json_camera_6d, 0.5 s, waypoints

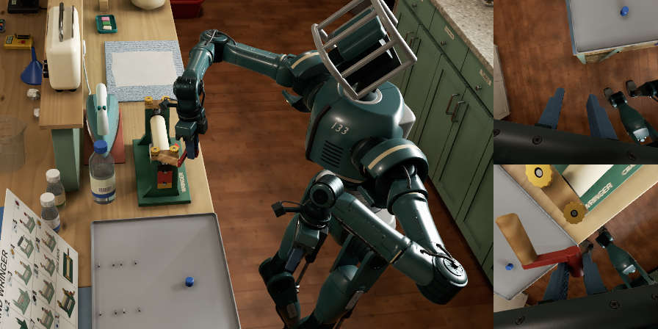R -152 -37 1868, 2 79 62, 30 -59 75, 21. L 105 222 1538, -33 79 52, 16 -50 85, 34. Base. Camera 2286, 9 -75 -65
{"right": {"position": [-0.152, -0.037, 1.868], "rotation": [-0.953, -0.172, 0.250, 0.302, -0.592, 0.747], "gripper": 0.021}, "left": {"position": [0.105, 0.222, 1.538], "rotation": [-0.932, -0.361, -0.039, 0.158, -0.501, 0.851], "gripper": 0.034}, "base": [0.000, 0.000, 0.000]}

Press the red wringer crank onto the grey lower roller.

{"right": {"position": [-0.208, -0.154, 1.957], "rotation": [-0.813, -0.352, 0.464, 0.582, -0.478, 0.657], "gripper": 0.009}, "left": {"position": [0.105, 0.222, 1.538], "rotation": [-0.932, -0.360, -0.039, 0.158, -0.500, 0.851], "gripper": 0.034}, "base": [0.000, 0.000, 0.000]}
